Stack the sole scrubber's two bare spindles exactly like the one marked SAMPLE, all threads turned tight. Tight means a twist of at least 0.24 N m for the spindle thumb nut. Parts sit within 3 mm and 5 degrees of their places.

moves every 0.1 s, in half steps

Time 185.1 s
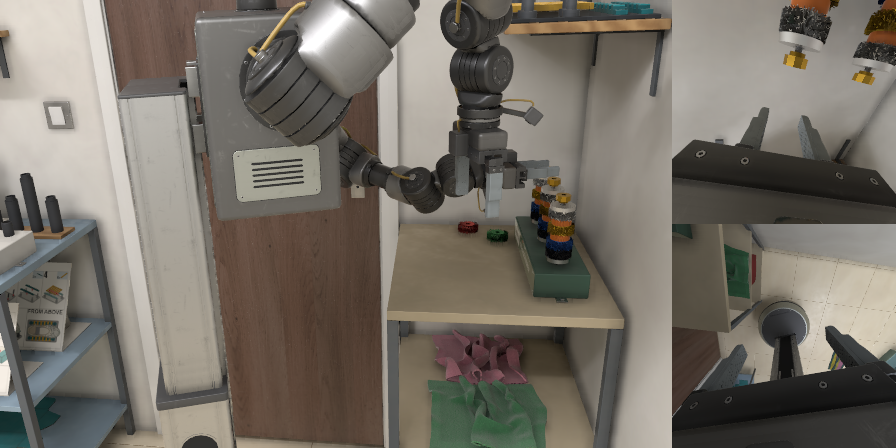C520 R556581496500600500521500402110e559461457 L615591581599500511489500599042e501593617

hold
hold
hold
hold
L503496503492496505500
L510498508482492513500
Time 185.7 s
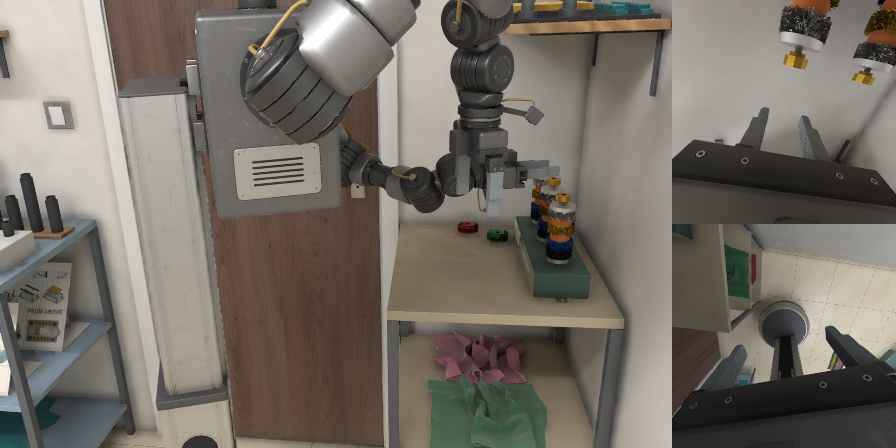C520 R556581496500600500521500402110e559461457 L616591581599501512488501599042e501592616

L513498511466486522500
L512502513453482529500
L504502508440476535500
L495504502433472537500
L487504495425468534500
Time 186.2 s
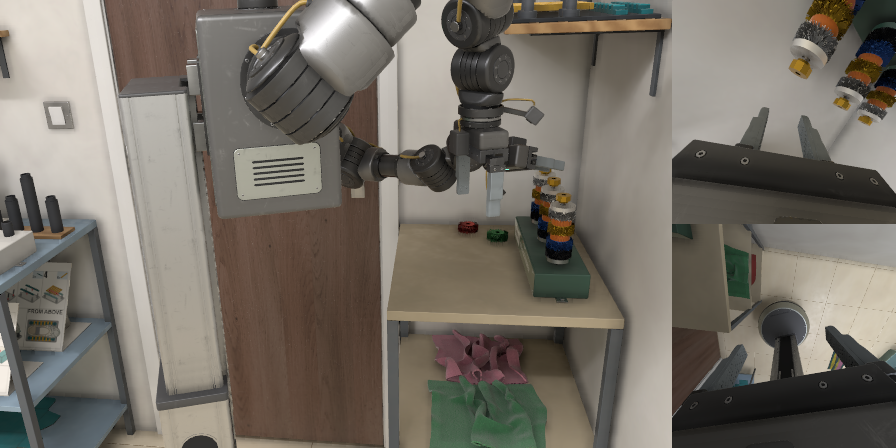C520 R556581496500600500521500402110e559461457 L618591583593530521469534589042e506593612

L483506494422460531500
L481508493420452526500
L483506494421446522500
L491508496425442519500
L500506500428436516500
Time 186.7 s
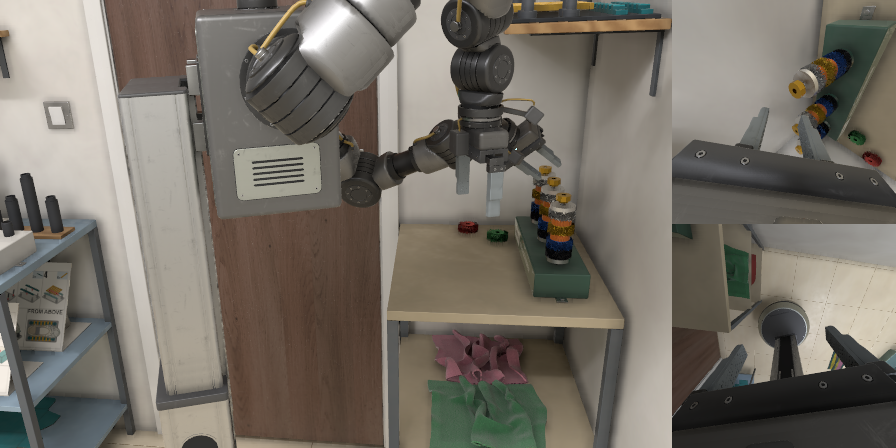C520 R556581496500600500521500402110e559461457 L614593582574563523433567533042e513597594

L509506504434432511500
L515506506436428510500
L524506505439426509500
L531506503441426510500
L537506503443422509500
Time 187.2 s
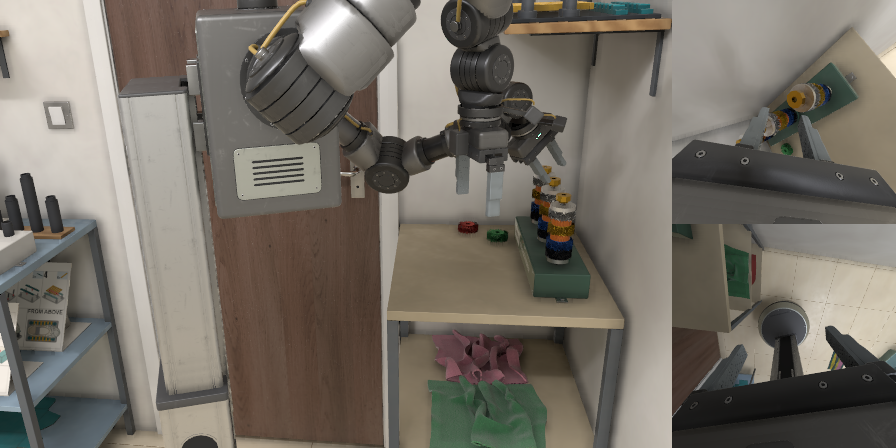C520 R556581496500600500521500402110e559461457 L618595583554581522431558456042e528587588

L542508503445422509500
L544510503447420510500
L542510503449420511500
L535510503455424513500
L532510501461426513500e552422447
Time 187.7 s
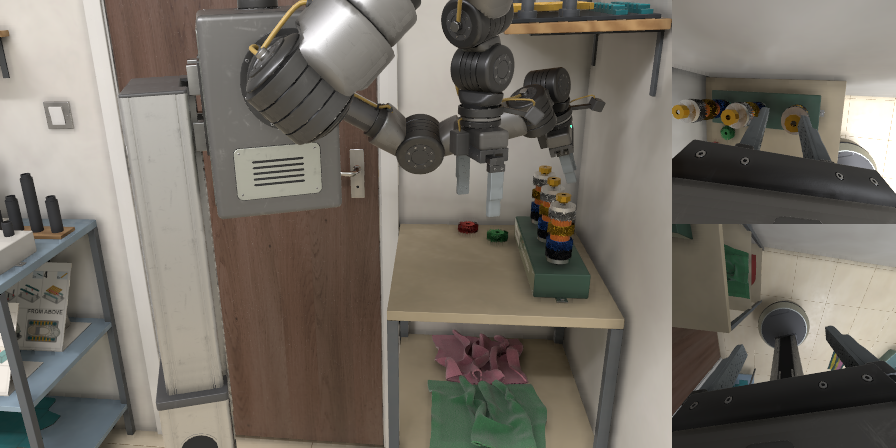C520 R556581496500600500521500402110e559461457 L628597583534593512476522405042e543572574

L523512500465426515500e547418456
L515512501470426517500e543412465
L501512498473424522500e537410475
L487514495476422525500e531412486
L471512493482428525500e522428493
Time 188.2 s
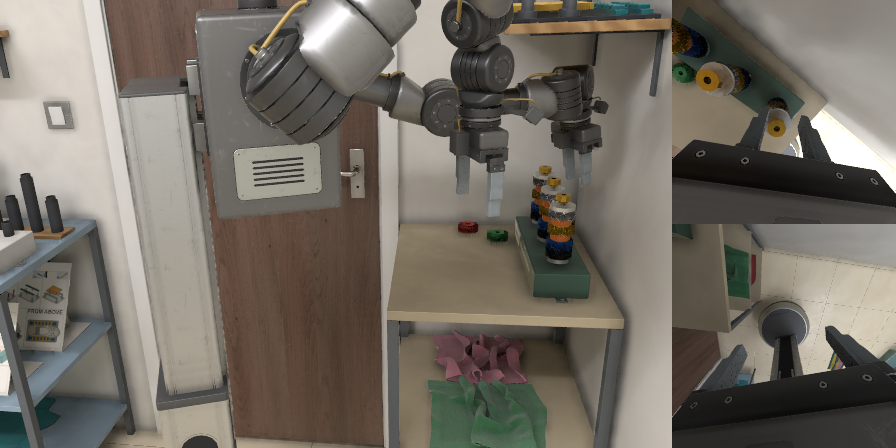C520 R556581496500600500521500402110e559461457 L630600583514599503536497407042e553551566

L462506494490438522500
L463502495496454518500
L472500496498470512500
hold
L494500498
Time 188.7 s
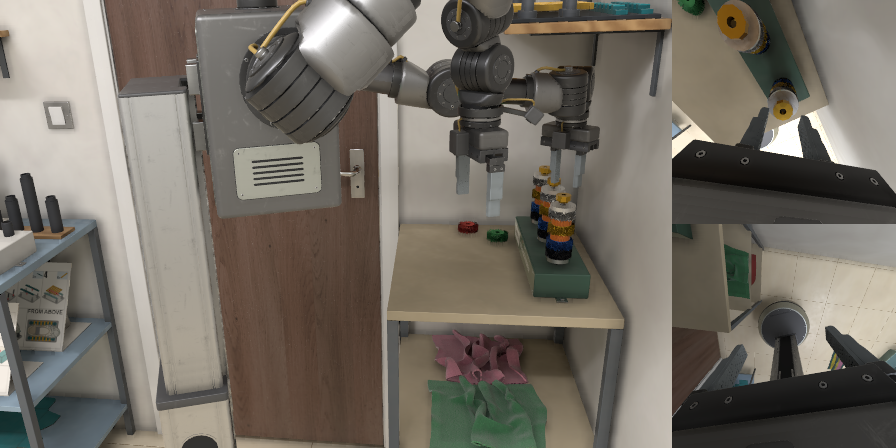C520 R556581496500600500521500402110e559461457 L623601582501600500566499425042e555543565

hold
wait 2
L497512501
L497524501
L499538502
L502538501
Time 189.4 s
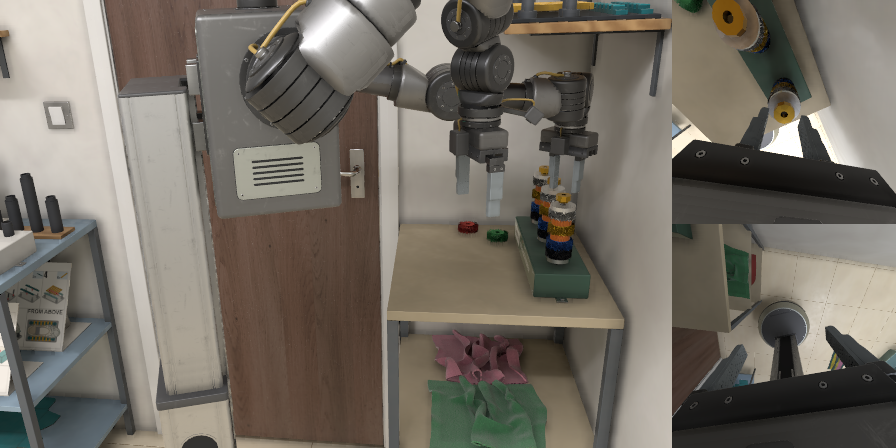C520 R556581496500600500521500402110e559461457 L623605582500600500566500425042e555546565

L500534500
L498522499
L500510500
hold
hold
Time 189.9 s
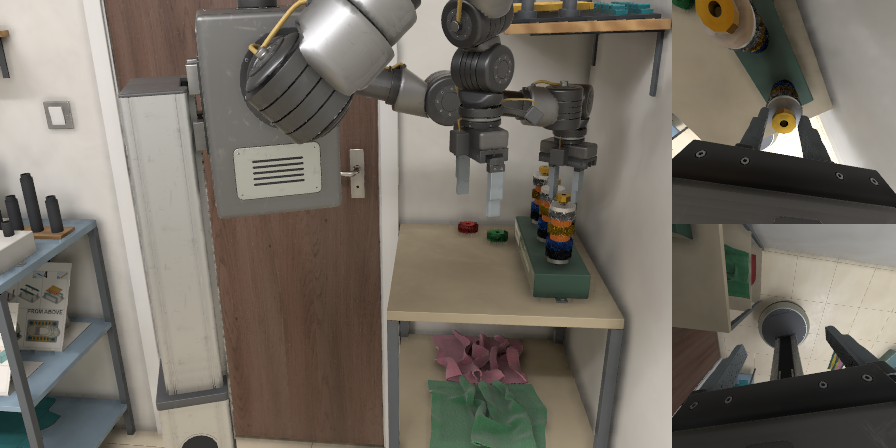C520 R556581496500600500521500402110e559461457 L623610582500600500566500425042e554548565

L500500500500498500478
hold
hold
hold
hold
hold
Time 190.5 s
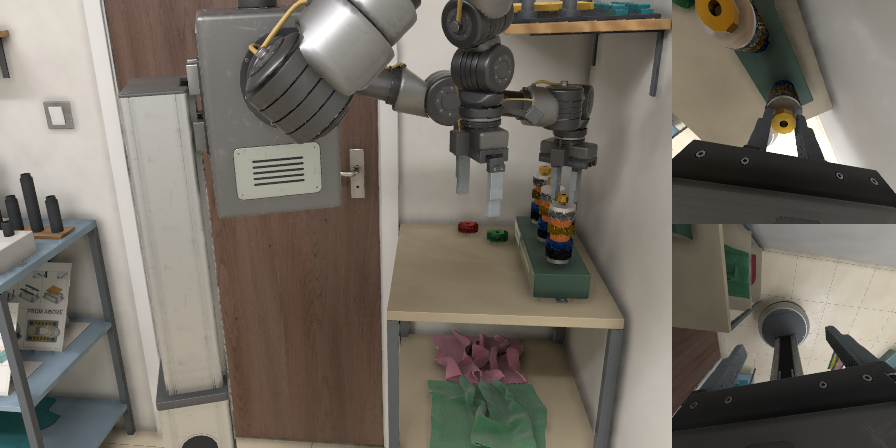C520 R556581496500600500521500402110e559461457 L623610582500600500567500425031e554548565

L500498500500508500500
L500498500500546500500
L500498500500586500500e491530507
L500498500500614500500
L499500502500620500500
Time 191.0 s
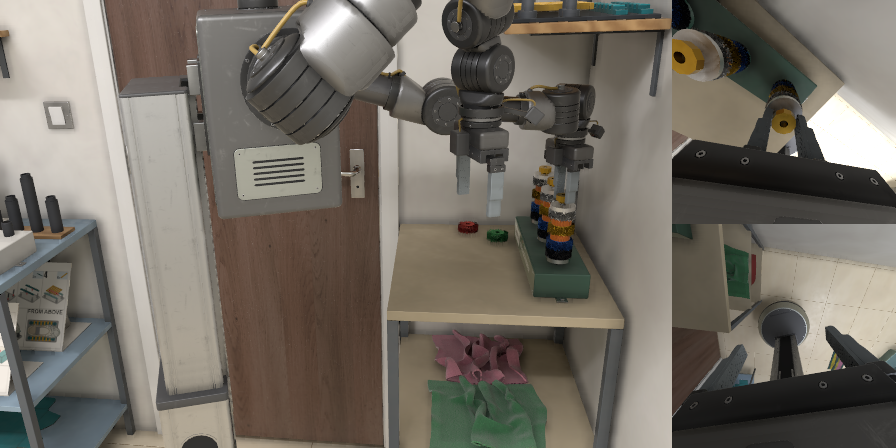C520 R556581496500600500521500402110e559461457 L623610581500600500517500401031e553552566

L499500502500622500500
L499500502500622500500
L499500502500620500500
L499500504501622498500
L499500504501620498500
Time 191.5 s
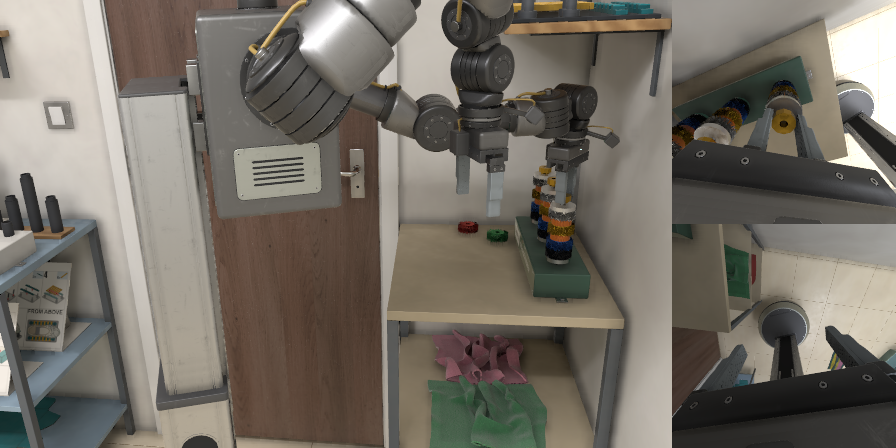C520 R556581496500600500521500402110e559461457 L623610581500600500426500433031e549561570

L499500504500620500500
L500500504500622500500
L500500504500620500500
L500500504500620500500
L500500504500622500500
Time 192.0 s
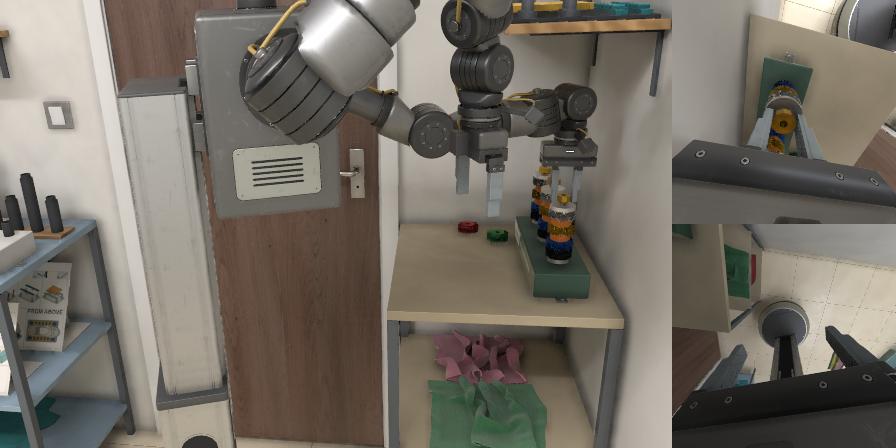C520 R556581495500600500521500402110e559461457 L623611581500600500404500526031e547566573

L502500505500622500500
L502500505500620500500
L502500505500622500500
L502500505500622500500
L503500503500620500500e509478516
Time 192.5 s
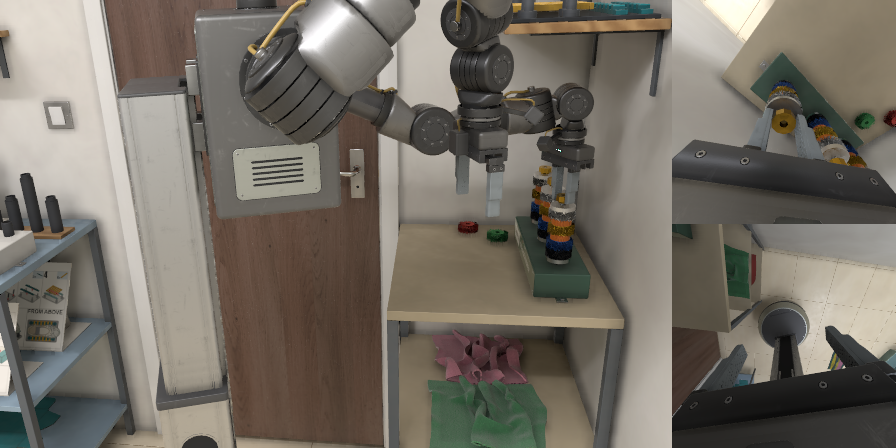C520 R556581496500600500521500402110e559461457 L622611581499600500470500595031e547566575

L503500503498620499500
L503500503498622499500
L503500503498620499500
L504500501501620498500
L504500501499620497500
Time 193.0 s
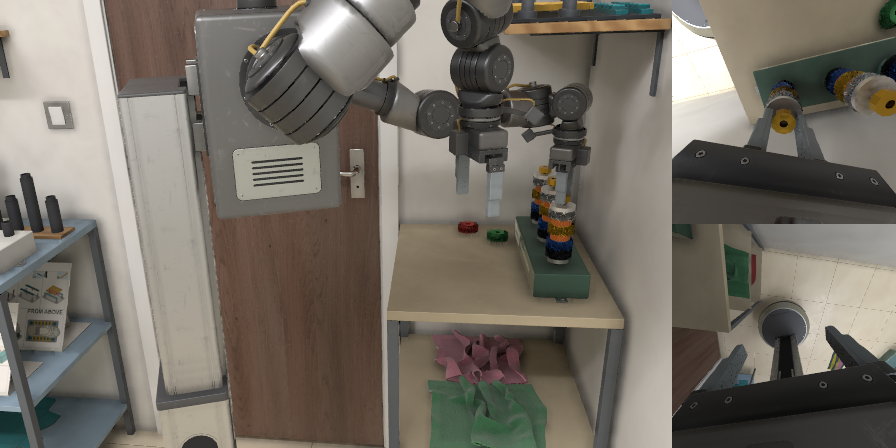C520 R556581496500600500521500402110e559461457 L623611582500600500564500577031e549559579

L504500501498622499500
L504500501500622500500
L502500501500620500500
L502500501500622500500
L502500501500620500500
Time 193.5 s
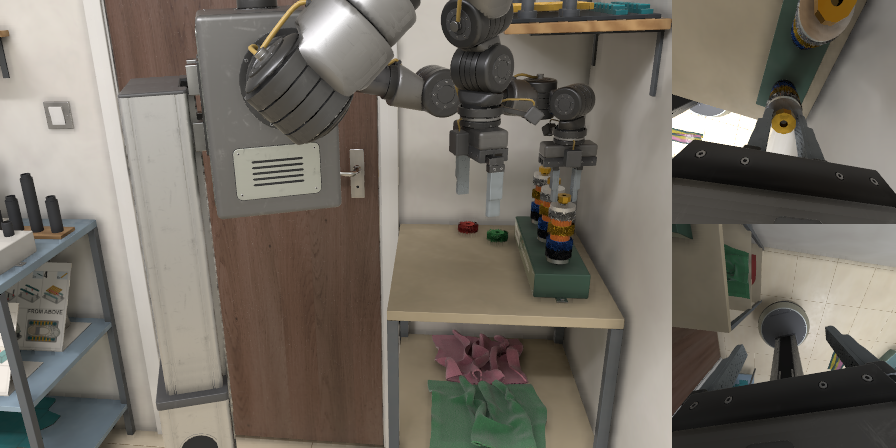C520 R556581496500600500521500402110e559461457 L623611582500600500599500487031e552547583

L500500500500620500500
L500500500500622500500e504484501
R500500500 L500500500500622500500e500500500
L500500500500622500500
L500500500500622500500e501500498
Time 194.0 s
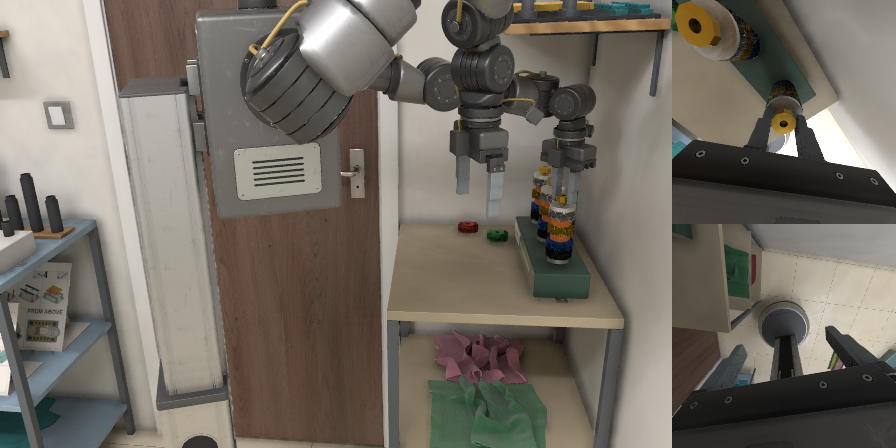C520 R556581496500600500521500402110e559461457 L623611582500600500543500410031e553544584

L500500500500622500500e500500500
L499500502500622500500
L499500502500620500500
L499500502500614500500e500498500
L499500504500576500500
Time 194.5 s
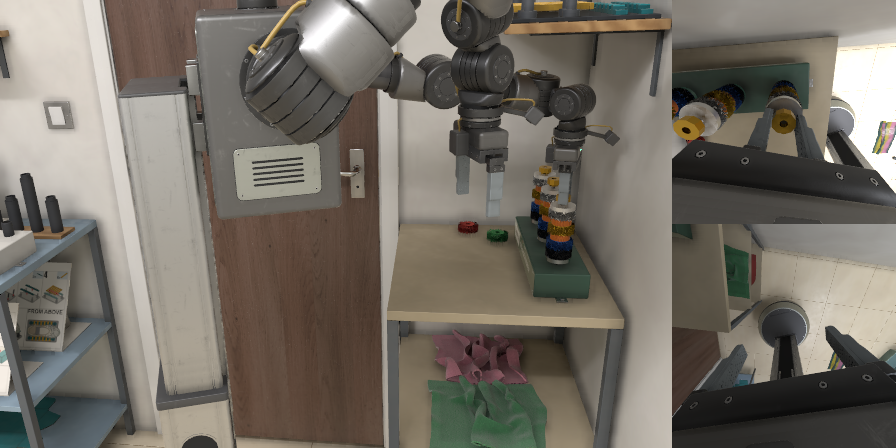C520 R556581495500600500521500402110e559461457 L623611581500600500450500414031e553543584

L499500504500536500500
hold
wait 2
L499500504500498500511
hold
hold
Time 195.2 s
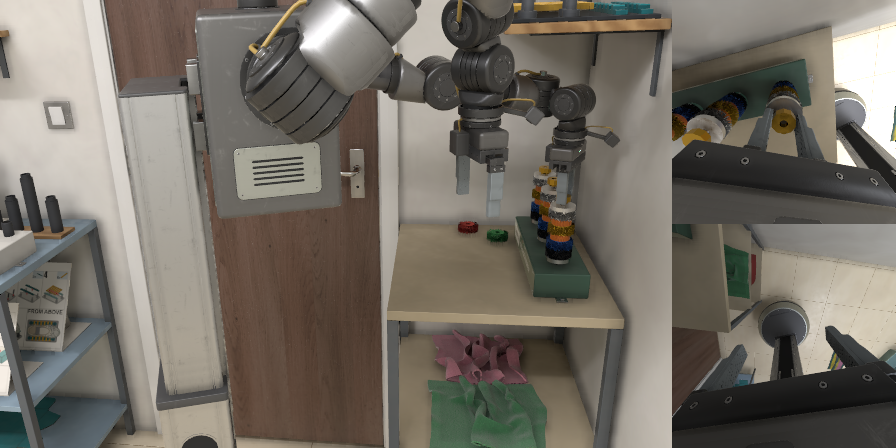C520 R556581495500600500521500402110e559461457 L623611581500600500443500418035e553543584

hold
hold
hold
Le501504498
Le497518497
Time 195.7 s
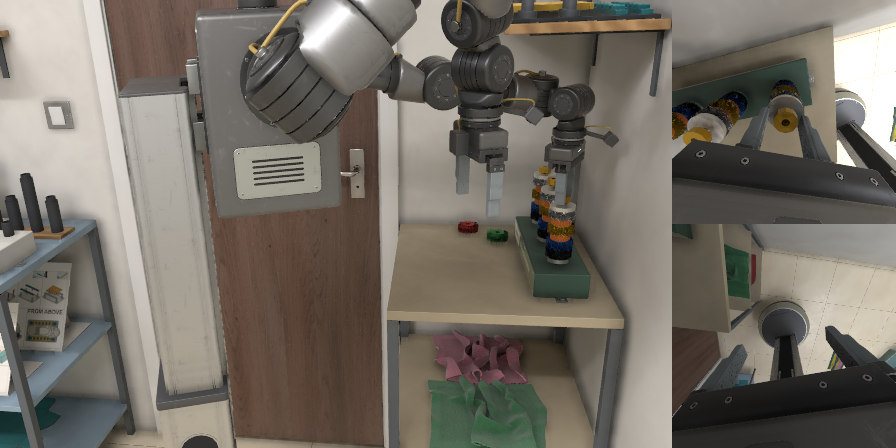C520 R556581496500600500521500402110e559461457 L623611582500600500443500418042e553543584

Le493532497
L500500500500480500500e490542492
L500500500500436500500e490546488
L501500498500398500500
L501500498500378500500e486548480
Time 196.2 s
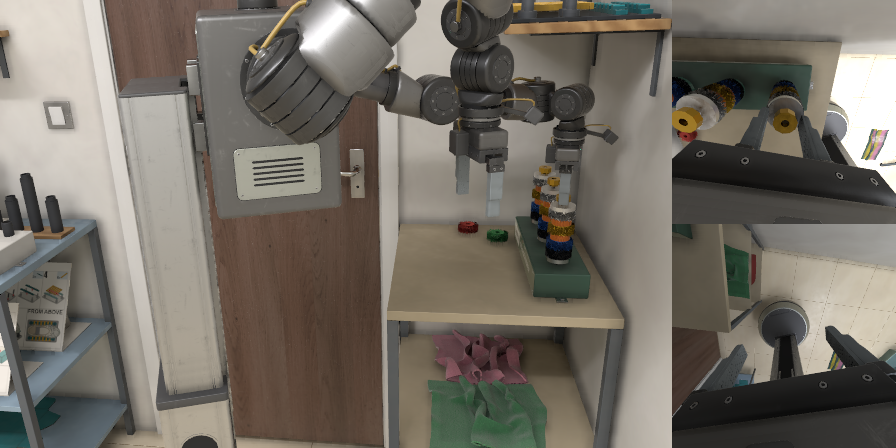C520 R556581496500600500521500402110e559461457 L623611582500600500475500403042e551552582

L499500497500376500500
L498500499500376500500
L498500499500376500500
L500498500500376500500
L501500498500378500500
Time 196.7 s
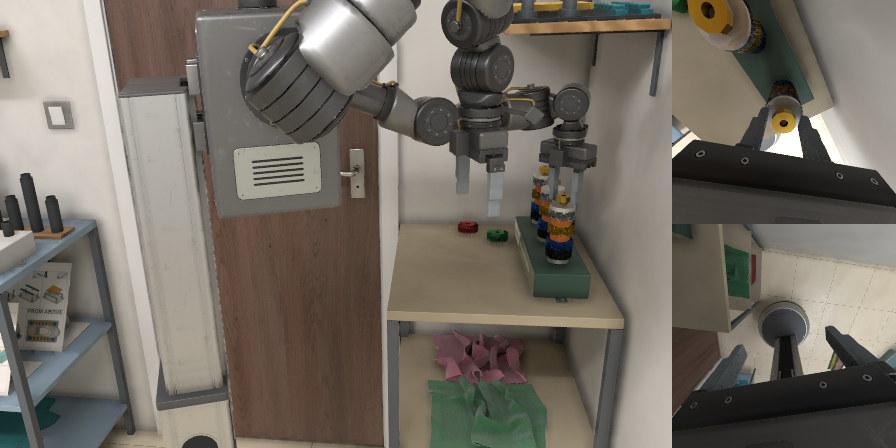C520 R556581496500600500521500402110e559461457 L623611581500600499571499429042e548563577

L500498500501378503500
L499500497501376503500
L501498498502378501500
L501500498500378500500
L500500500500376500500
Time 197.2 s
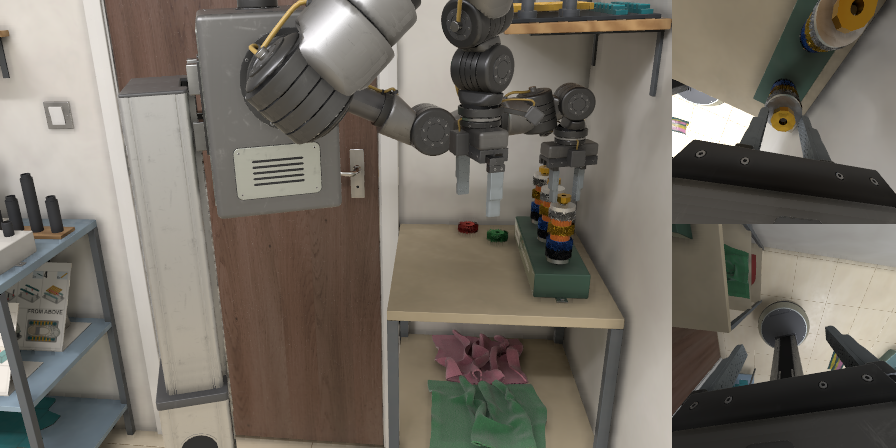C520 R556581496500600500521500402110e559461457 L623611581500600500597500523042e547566574

L498500499500376500500
L500500500502376501500
L500500500502376501500
L500500500500376500500e512480485
L500500500500376500500e519462477
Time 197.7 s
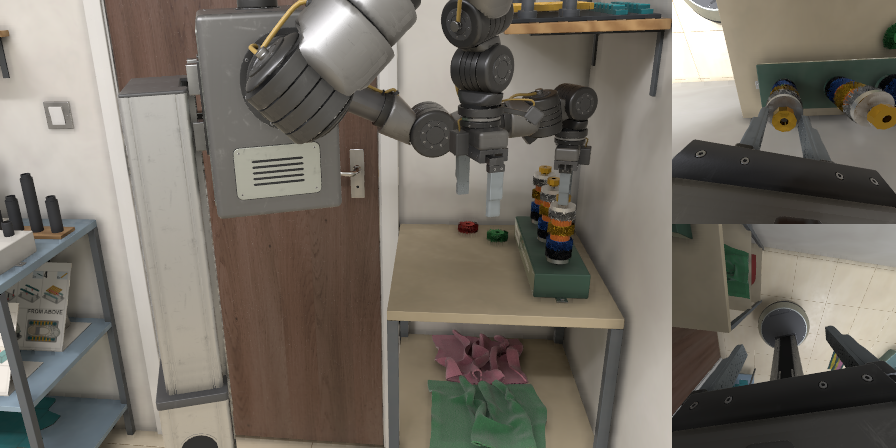C520 R556581496500600500521500402110e559461457 L623611581500600500531500595042e547565572

L500498500500376500500
L500498500502376501500e524446475
L498500499502376501500
L500498500502376501500
L500498500500376500500e513460488
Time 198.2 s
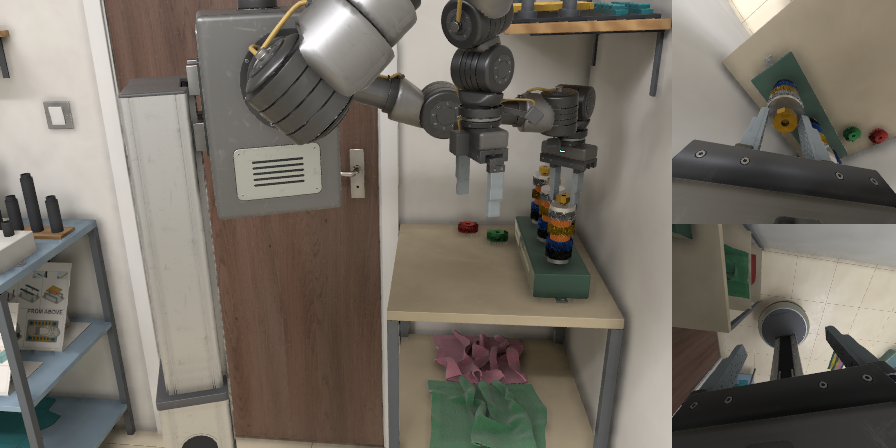C520 R556581496500600500521500402110e559461457 L623611581500600500434500575042e553553566

L500498500500376500500
L497500501500376500500
L500500500500378500500
L500500500500376500500
L500498500500376500500e504484500
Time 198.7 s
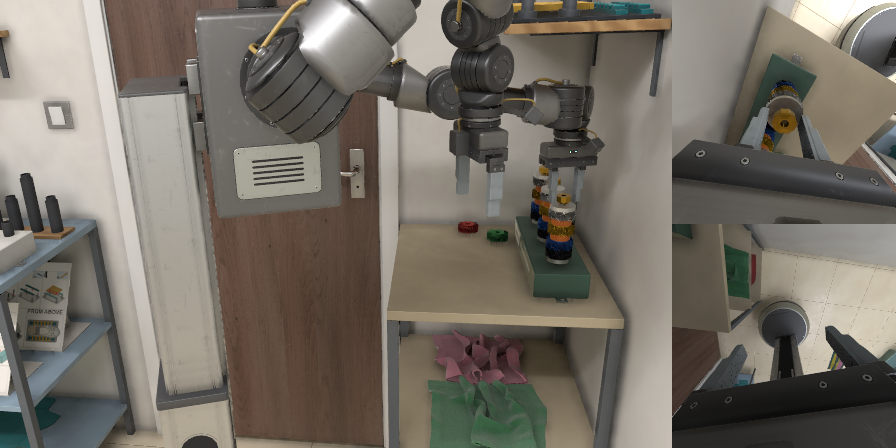C520 R556581496500600500521500402110e559461457 L623611581500600500400500493042e555545565

L500500500500376500500e500500500
L500500500500376500500
L500500500500374500500e500502500
L500498500500374500500e500500500
L500500500500376500500e499506502
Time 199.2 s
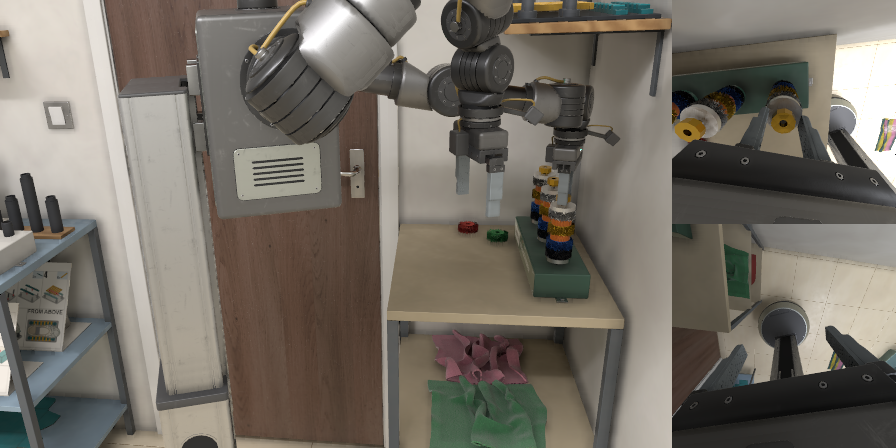C520 R556581496500600500521500402110e559461457 L623611581500600500454500411042e555544565

L500498500500396500478e498506499
L500500500500442500500
hold
L501500498500500500500
hold
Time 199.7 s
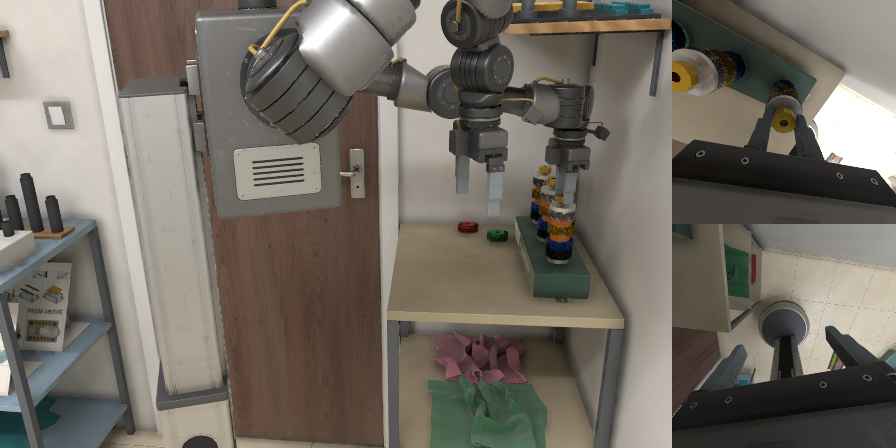C520 R556581496500600500521500402110e559461457 L623611581500600500509500400031e555545565

hold
hold
hold
Le497512501
Le492528504
Le489540507
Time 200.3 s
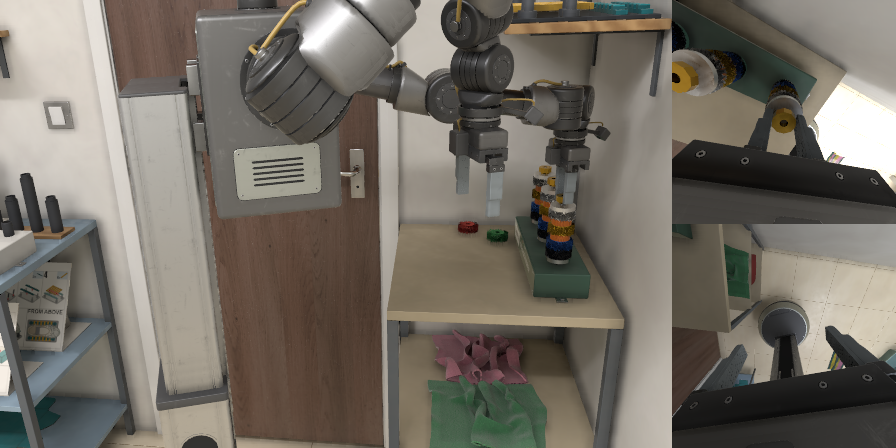C520 R556581496500600500521500402110e559461457 L623611581500600500509500400030e554547565

Le486546510
L501500498500518500500e484548513
L501500498500558500500
L499500497500596500500
L499500497500616500500
